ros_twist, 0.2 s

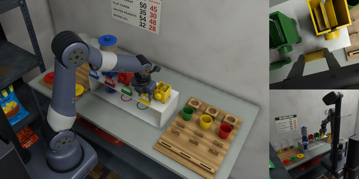R 478 -135 178, 20 0 -98, 1 -100 0, 49. Base. Camera -264 -594 1053, 59 42 -69, 58 -81 1

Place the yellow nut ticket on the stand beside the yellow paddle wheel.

twist: {linear: {x: 0.002, y: 0.000, z: -0.019}, angular: {x: 0.00, y: 0.00, z: 0.00}}
gripper: {position: 0.044}
cmd_vel: {linear: {x: 0.000, y: 0.000}, angular: {z: 0.00}}
